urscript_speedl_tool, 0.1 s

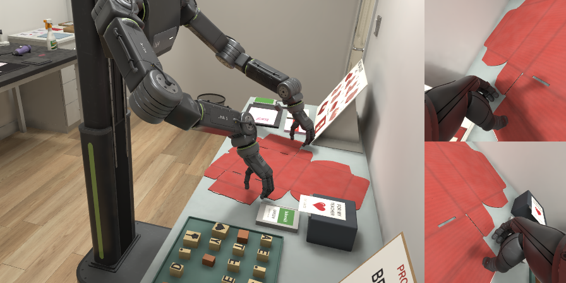R 157 602 926, -18 98 -2, 91 16 -38, 38, tips 13 14 104, 18 65 105, 3 65 105, -10 66 102, -23 68 92. L 359 602 1278, -8 98 17, -79 -16 59, 38, tips 13 -14 104, 18 -65 106, 3 -65 105, -10 -66 102, -23 -67 92. Base. Camera 1430, 2 44 90, 100 -5 0

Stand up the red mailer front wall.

speedl(in_tool([0.005, 0.005, 0.029, 0.00, 0.00, 0.00]), a=5) # right
rq_move(130) # right
set_thumb([0.000, 0.000, 0.000]) # right
set_index([0.000, 0.000, 0.000]) # right
set_middle([0.000, 0.000, 0.000]) # right
set_ring([0.000, 0.000, 0.000]) # right
set_little([0.000, 0.000, 0.000]) # right
speedl(in_tool([-0.002, -0.006, 0.024, 0.05, 0.00, 0.00]), a=5) # left
rq_move(127) # left
set_thumb([0.000, 0.000, 0.000]) # left
set_index([0.000, 0.000, 0.000]) # left
set_middle([0.000, 0.000, 0.000]) # left
set_ring([0.000, 0.000, 0.000]) # left
set_little([0.000, 0.000, 0.000]) # left
set_base([0.000, 0.000, 0.00])
